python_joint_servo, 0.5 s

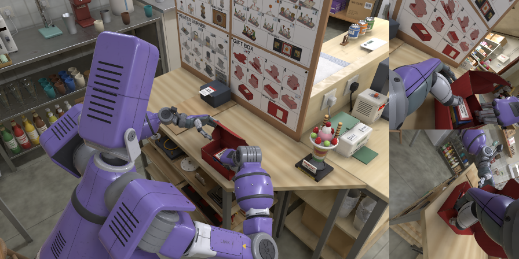R joints 71 31 -45 106 65 -74 -49, 507 -34 890, 35 0 -94, -7 100 -3, 0, tips 14 38 123, 22 54 125, 6 52 125, -10 43 55. L joints 48 44 -23 97 100 -37 26, 556 125 949, 1 -95 -30, -100 -1 0, 46, tips 15 -16 125, 21 -77 126, 4 -77 125, -12 -77 121. Torso joints 414. Base. Camera -83 -570 1800, 46 60 -66, 76 -65 -6
right.servo_j([1.232, 0.547, -0.789, 1.855, 1.140, -1.284, -0.850])
right.gripper.move(0.000)
right.move_thumb(0.014, 0.038, 0.123)
right.move_index(0.022, 0.054, 0.125)
right.move_middle(0.006, 0.052, 0.125)
right.move_ring(-0.010, 0.043, 0.055)
left.servo_j([0.840, 0.763, -0.397, 1.699, 1.744, -0.653, 0.450])
left.gripper.move(0.046)
left.move_thumb(0.015, -0.016, 0.125)
left.move_index(0.021, -0.077, 0.126)
left.move_middle(0.004, -0.077, 0.125)
left.move_ring(-0.012, -0.077, 0.121)
torso.move(0.414)
base.move(0.000, 0.000, 0.000)

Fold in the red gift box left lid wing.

right.servo_j([1.226, 0.546, -0.795, 1.843, 1.138, -1.281, -0.860])
right.move_thumb(0.017, 0.073, 0.104)
right.move_index(0.019, 0.034, 0.115)
right.move_middle(0.004, 0.037, 0.115)
left.servo_j([0.879, 0.782, -0.326, 1.542, 1.902, -0.783, 0.285])
left.gripper.move(0.045)
left.move_thumb(0.015, -0.017, 0.125)
left.move_index(0.021, -0.077, 0.125)
left.move_ring(-0.012, -0.078, 0.122)
